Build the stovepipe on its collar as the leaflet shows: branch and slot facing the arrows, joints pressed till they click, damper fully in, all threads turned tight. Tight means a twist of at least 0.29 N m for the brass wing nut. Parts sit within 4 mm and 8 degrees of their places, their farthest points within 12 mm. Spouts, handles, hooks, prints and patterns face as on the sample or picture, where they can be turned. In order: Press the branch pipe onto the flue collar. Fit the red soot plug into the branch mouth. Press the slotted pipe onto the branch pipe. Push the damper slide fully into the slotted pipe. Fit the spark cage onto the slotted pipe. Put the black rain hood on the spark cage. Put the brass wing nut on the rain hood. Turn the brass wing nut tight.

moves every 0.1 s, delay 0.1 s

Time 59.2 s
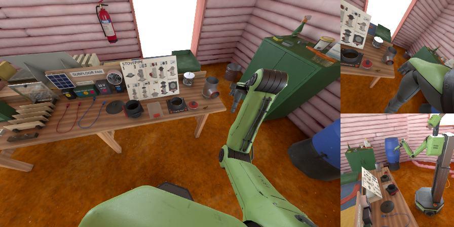C553 R577602345500600500530500596096t515488623i521606624m504606625r487607622e561613280 E517552

hold
R499502504501501501500
R498505510503501501500
R496511519505503504500
R492516529506505507500
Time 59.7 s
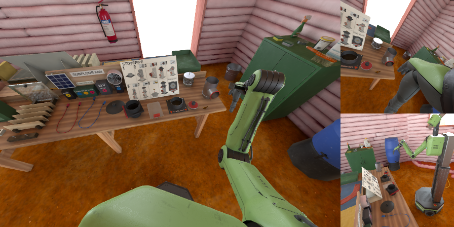C553 R576605349498600504532497595096t515488623i521606624m504606625r487607622e560613280 E517552

R489519535506507509500
R487520537506508511500
R488516531505508510500
R491511522504505507500
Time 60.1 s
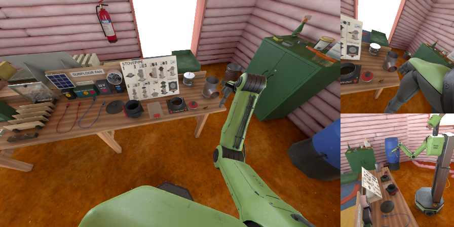C553 R571612364484598512542496591096t515488623i521606624m504606625r487607622e555613281 E517552

R494506512502503504500
hold
hold
hold
R500500500 B504500500
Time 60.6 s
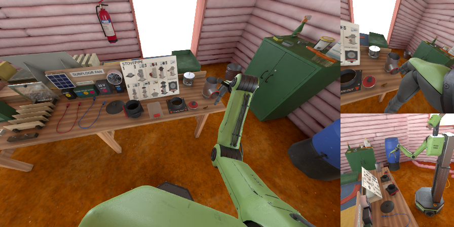C553 R569614367481597514545496589096t515488623i521606624m504606625r487607622e554613282 E517552

B514500499
B529500498
R501502504500500500500 B542500496
B553500495
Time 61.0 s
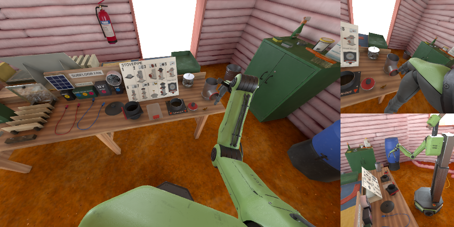C553 R569613367481597515545495589096t515488623i521606624m504606625r487607622e555613285 E517552

R501502502 B559500494
B562500494
B561500494
B557500495
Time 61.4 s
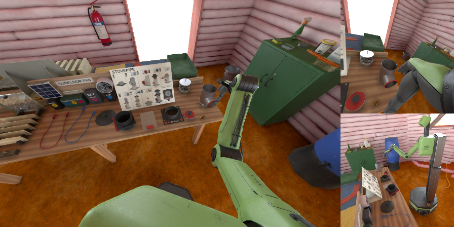C553 R569614367481597515545495589096t515488623i521606624m504606625r487607622e555613284 E517552

B549500496
B538500497
B525500498
hold
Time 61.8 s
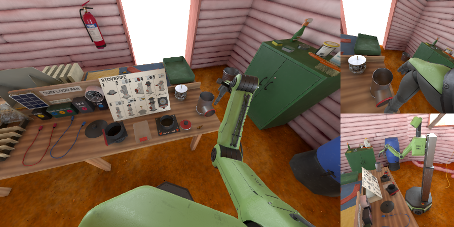C553 R569614367481597514545496589096t515488623i521606624m504606625r487607622e554613281 E517552

hold
hold
hold
hold
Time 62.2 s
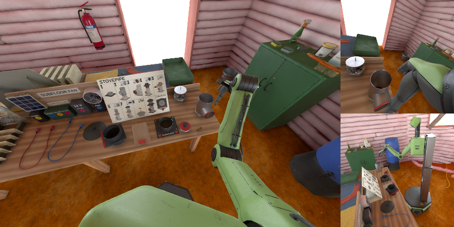C553 R569613367481597515545495589096t515488623i521606624m504606625r487607622e554613282 E517552

hold
hold
hold
hold
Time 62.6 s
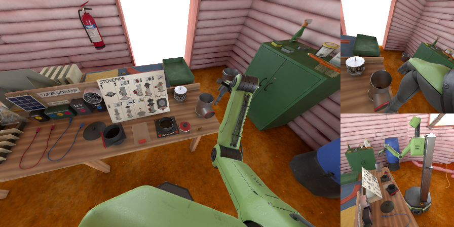C553 R569614367481597515545495589096t515488623i521606624m504606625r487607622e554613282 E517552

hold
hold
Rt500497499i500504498m500502499
Rt499489495i500513494m500508496r500505498
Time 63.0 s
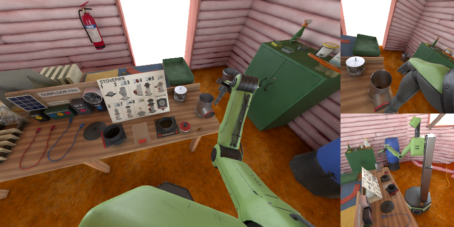C553 R569614367481597515545495589096t515488623i521606624m504606625r487607622e554613281 E517552

Rt499482489i500519488m500513491r500509494
Rt502480486i500519487m500515489r500518488
Rt502486488i500513488m500516488r500518486
Rm500512491r500513490
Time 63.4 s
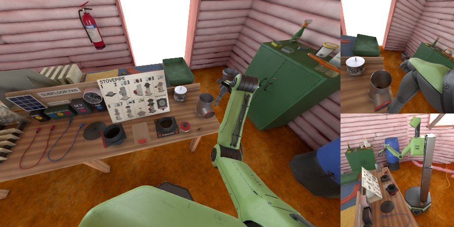C553 R569614367481597515545495589096t516468611i521625612m504621615r487621613e554613281 E517552

Rt498498497r500507494
Rt499499499m500502498
R500500501t499503503i500495504m500495504r500496504
R498503505501501502500t500511509i500487510m500488510r500488510
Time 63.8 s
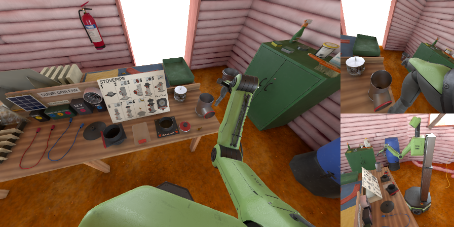C553 R569614367481597515545495589096t515464606i521630607m504630608r487630605e554613282 E517552

R496506512501503504500t500512509i500488510m500488510r500488510
R493512522502505507500t500510507i500490508m500489508
R491516530504507509500t500506504r500495503
R489518533504509511500t500504503
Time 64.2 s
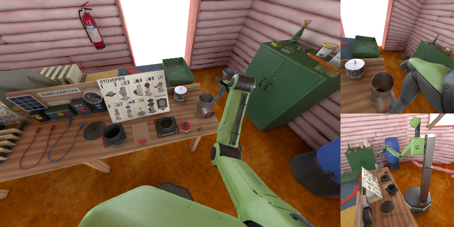C553 R567617374475595518550497587096t515476616i521616619m504616620r487618615e552611284 E517552

R489518531504509511500t500500501i500496502m500498501
R492514524504507508500t501509503i500489504m500494502r500499501
R495509515503504505500t500497498i500500499m500501500
R497504507t500503500i500501499m500500499
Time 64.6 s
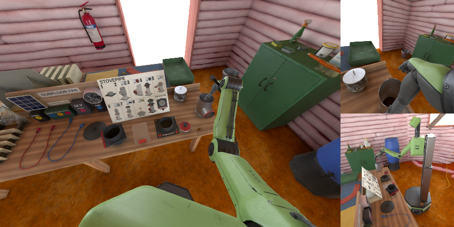C553 R563624386465590526559500581096t515482620i521608622m504611622r487615617e551609286 E517552

R499502502501501501500t500497499i500506498m500503499
R500500500i500503499
hold
hold
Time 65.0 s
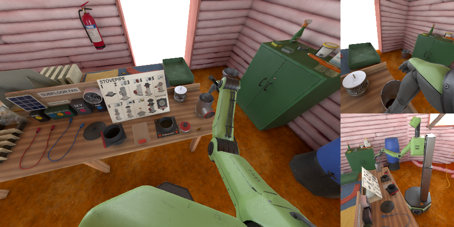C553 R562625387464589527560500580096t515480619i521614620m504614621r487615617e551609286 E517552

R500504500
R500509500
R500516500
R500521500
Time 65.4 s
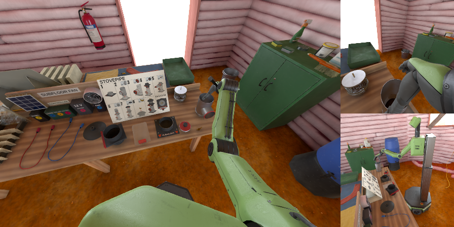C553 R562627387464589527560500580096t515480619i521614620m504614621r487615617e551609286 E517552

R500522499
R500521499
R500518500
R501514500500501500500
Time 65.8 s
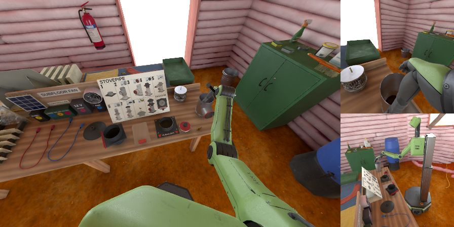C553 R562637387464589527560500580096t515480619i521614620m504614621r487615617e550612283 E517552

R501510500
R500507500
hold
hold
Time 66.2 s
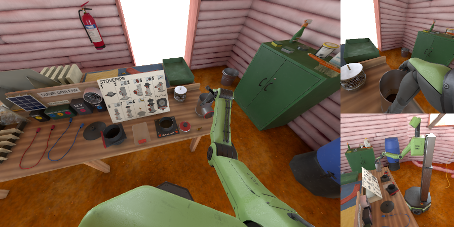C553 R562640387464589527561500579096t515480619i521614620m504614621r487615617e550613283 E517552

R500500500
hold
Rt500505503i500495503m500496503r500495503
Rt500506503i500494503m500495503r500494503
Rt500507503i500494503m500494503r500494503
Rt500506502i500494503m500494502r500494502
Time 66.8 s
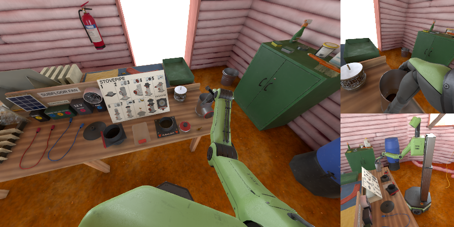C553 R562640387464589527561500579096t515485622i521608623m504609624r488610620e550613283 E517552

Rm500495501r500495501
Rt500501501i500500499m500495501r500496501
Rt500497498m500494500r500494500
Rm500495500r500494500
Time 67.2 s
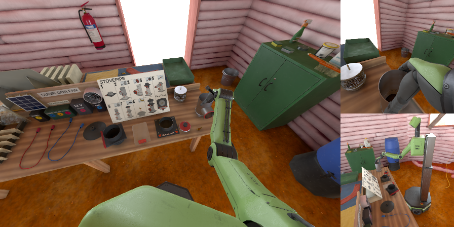C553 R562640387464589528561500579096t515485622i522609623m504603625r488603622e550613283 E517552

Rt500499499m500495500r500495500
Rt500498499m500495500r500494500
Rm500495500r500494500
Rm500495500r500495500
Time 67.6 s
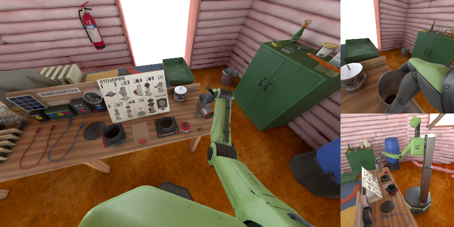C553 R562640387464589528561500579096t515483620i521605624m504597625r488595621e550613283 E517552

Rt500516504i499490503r500501500
Rt500534505i499480504m500491500
Rt501549502i499472504m500486499
Rm500485499
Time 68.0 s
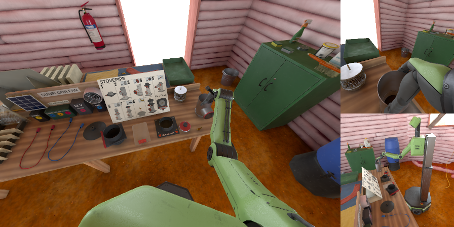C553 R562640387464589528561500579095t516489622i521603625m504596625r488596621e550613283 E517552

Rt501544501i499472504m500484499
hold
Rt500544501
R500501500
R499496500
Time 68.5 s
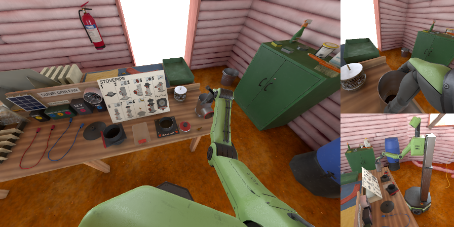C553 R562640387464589527561500579096t516488623i521604625m504597625r488596621e550613283 E517552

R499490500
R500478501
R501468501501499500500
R500469500
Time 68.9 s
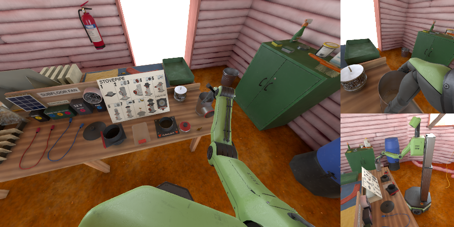C553 R562635386464589527561500579096t515487622i521603625m504597625r488596621e550612283 E517552

R500478499
R500488499500500500500
Rt501544501
hold
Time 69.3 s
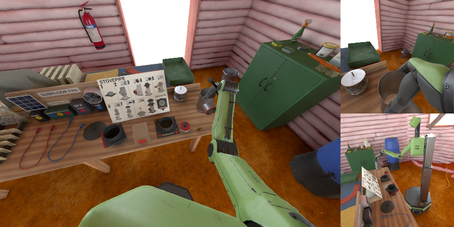C553 R562628386464589527560500580096t515487622i521603625m504597625r488596621e550610285 E517552

hold
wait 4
R506497497499501500500
R515496494498503500500
R527495489498506500500
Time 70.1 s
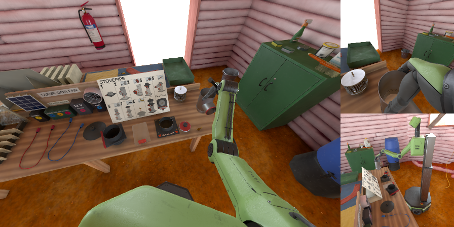C553 R564628386464589527561501579096t515487622i521604625m504597625r488596621e552610285 E517552

R537494485498509499500
R545493481497511499500
R549492479496512499500
R549492478497513499500
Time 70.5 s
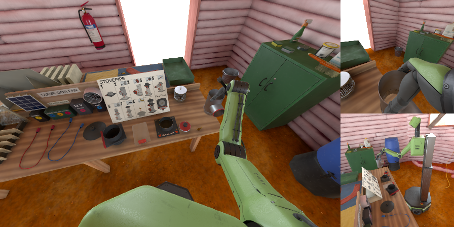C553 R580626379469591528572503570096t515488623i521604625m504597625r488596621e561611282 E517552

R549491477497513499500t501542501i499470504
R548491475497513498500
R547490474497513498500
R544491474498512498500
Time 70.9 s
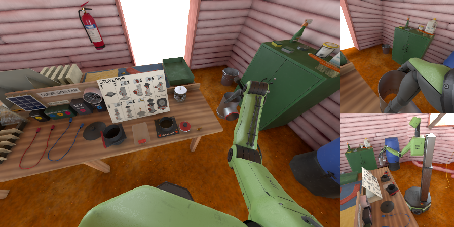C553 R600623370476592530584504555096t515488623i521604625m504597625r488596621e573610277 E517552

R538491477498511498500
R528492482498508499500
R518493488499505499500
R508496494
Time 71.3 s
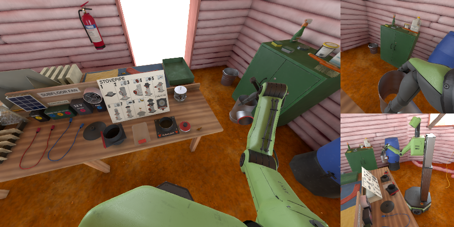C553 R615621362482593531591504542096t515488623i521604625m504597625r488596621e580610274 E517552

R502498498500501500500
R500498499
hold
hold
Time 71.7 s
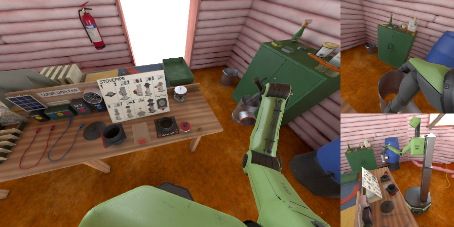C553 R616620361483593531591503541096t515488623i521604625m504597625r488596621e580610273 E517552

Rt501541501i499469504m500481499 B498500505
B494500513
B490500524
R498496499 B486500534
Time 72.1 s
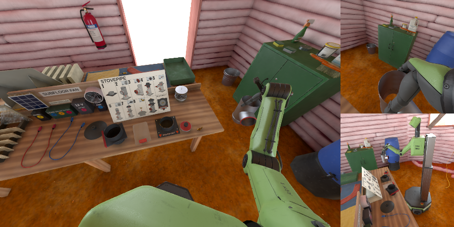C553 R616621361483593531591503541096t515488623i521604625m504598625r488596621e580610273 E517552

B483499544
R498497500 B479499553
B476499560
Rt500540501i499468504 B473498565
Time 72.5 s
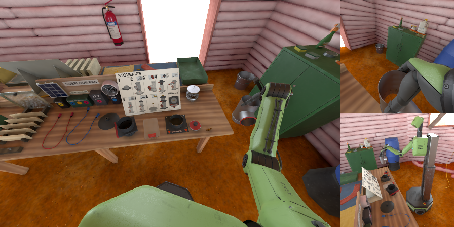C553 R616620361482593531591504541096t515488623i521604625m504598625r488596621e578610274 E517552

B471498572
R498497499 B469498576
B467498579
B466497582
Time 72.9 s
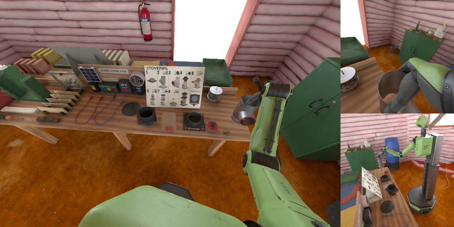C553 R616620361482593531591504541096t515488623i521604625m504598625r488596621e578610274 E517552

B466497584
B466497583
B466497581
B467497579
